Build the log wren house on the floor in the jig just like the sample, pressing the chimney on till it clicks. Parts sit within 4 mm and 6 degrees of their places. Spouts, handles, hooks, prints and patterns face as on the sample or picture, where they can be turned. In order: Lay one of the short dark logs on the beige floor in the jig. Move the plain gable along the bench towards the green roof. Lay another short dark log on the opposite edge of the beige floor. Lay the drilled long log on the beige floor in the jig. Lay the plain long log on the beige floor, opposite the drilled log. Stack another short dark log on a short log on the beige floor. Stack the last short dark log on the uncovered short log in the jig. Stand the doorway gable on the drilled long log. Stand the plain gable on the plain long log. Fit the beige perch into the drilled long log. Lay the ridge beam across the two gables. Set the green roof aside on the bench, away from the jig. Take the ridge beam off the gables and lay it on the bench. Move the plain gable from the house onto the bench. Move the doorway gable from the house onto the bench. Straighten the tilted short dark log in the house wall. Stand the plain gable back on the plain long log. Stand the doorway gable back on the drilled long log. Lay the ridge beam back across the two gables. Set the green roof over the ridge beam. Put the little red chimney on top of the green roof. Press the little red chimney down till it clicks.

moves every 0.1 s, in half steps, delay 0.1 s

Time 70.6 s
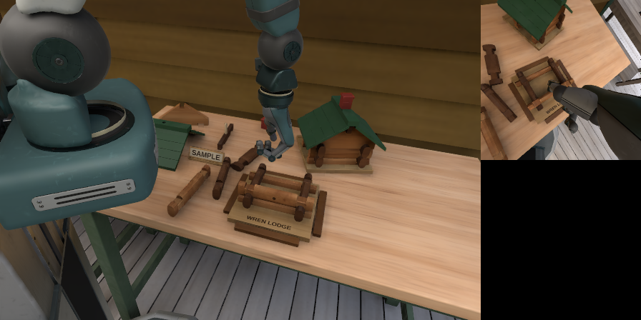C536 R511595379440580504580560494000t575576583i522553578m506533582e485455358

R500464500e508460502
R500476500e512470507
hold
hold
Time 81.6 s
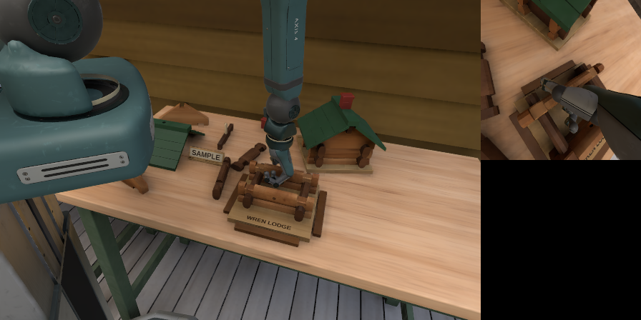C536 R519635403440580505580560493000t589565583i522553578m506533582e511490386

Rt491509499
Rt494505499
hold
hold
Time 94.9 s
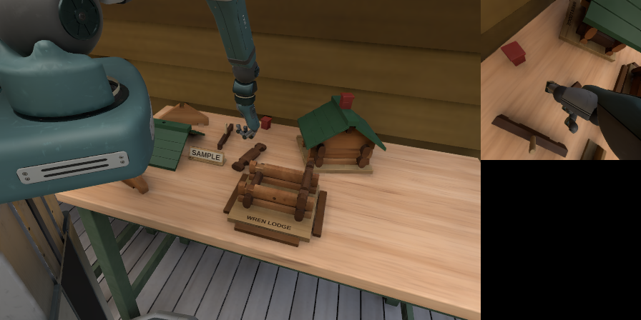C536 R503636469447580528570560462000t574574585i522553578m506533582e484506414

R500510500
R500520500
R500532498
R504536498
R510530494500502500500
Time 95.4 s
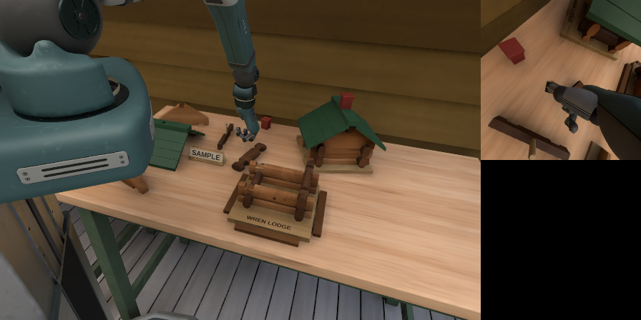C536 R503640469447580528570560462000t574574585i522553578m506533582e485511415

R520518493500506500500
R528506491502512500500
R532502489502516500500t500501500
R532500489500518500500
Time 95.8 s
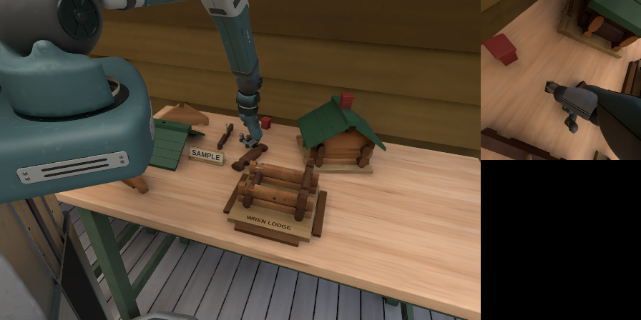C536 R506644468448580531569560459000t574574585i522553578m506533582e487513414

R531500487500520500500
R531500485500520500500t499500499
R529500483500518500500
R527498483500516500500t499500499
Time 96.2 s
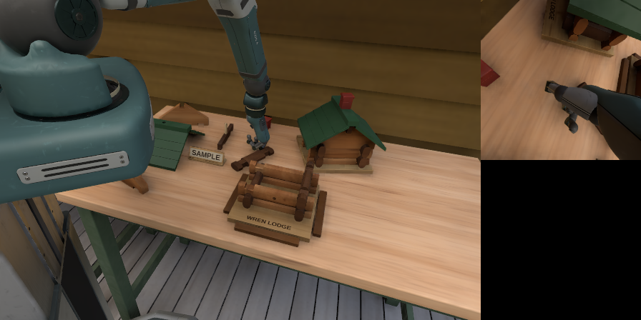C536 R513644466453580538563560450000t574575584i522553578m506533582e490514412

R523496485500516500500t499501499
R514482491500512500500t499500499
R504466494t499500500
R495450486500496500500t501499501
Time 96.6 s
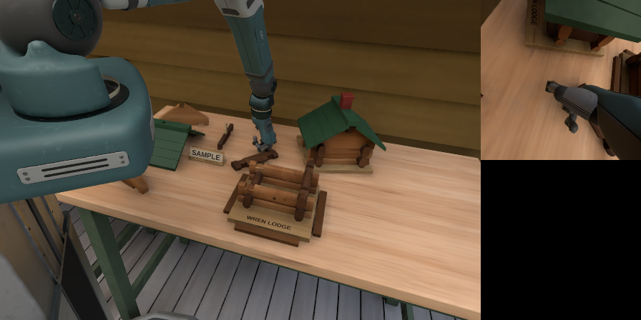C536 R518643463457580542557560444000t572576583i522553578m506533582e493512411

R485442467500488500500t502499501
R478440445500478500500
R471440429500470500500
R469442421500468500500
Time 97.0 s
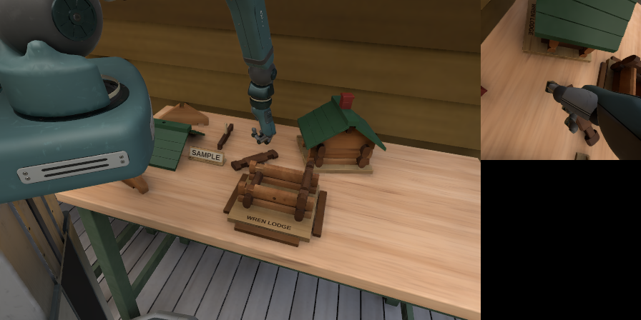C536 R515630455453580538563560450000t574574584i522553578m506533582e492494406

R469444421498468500500
R469444421498468502500
R471446423498468502500
R477456437498474500500
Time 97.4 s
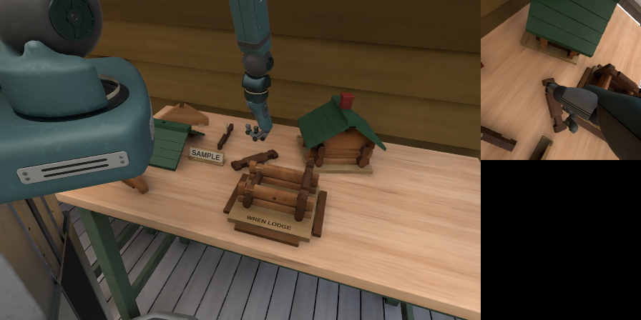C536 R508618438446580526572560466000t574574584i522553578m506533582e490478398

R484468453500480500500
R491484476
R496494492
hold
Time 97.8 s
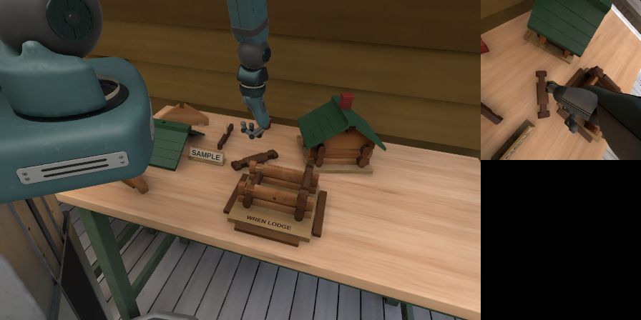C536 R505612429444580520576560475000t574574584i522553578m506533582e489472394

hold
Rt499501500
Rt503492507i499498511m500502504
Rt500471523i498507534m500508520
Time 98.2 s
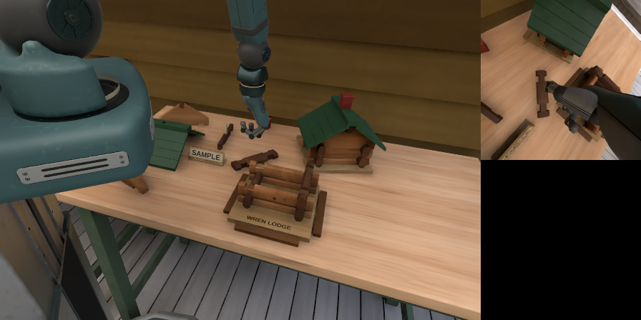C536 R505612429443580520576560474000t574574584i522553579m506533582e489472394

Rt479443537i498530544m499537539
Rt447433532i497552530m498555536
Rt445445515i502543509m499561519
Rt461467501i502522498
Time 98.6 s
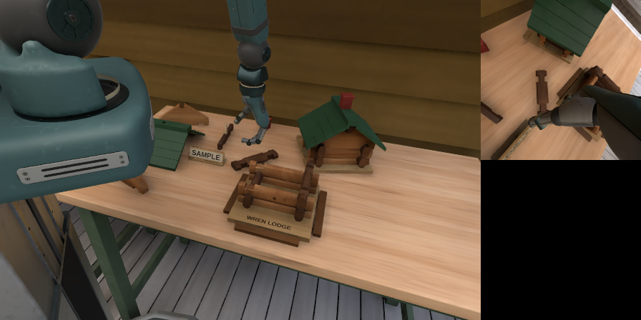C536 R505612429443580520576560474075t532503626i519599626m504588626e489472394

Rt486484497m500519499
Rt494494498
hold
hold
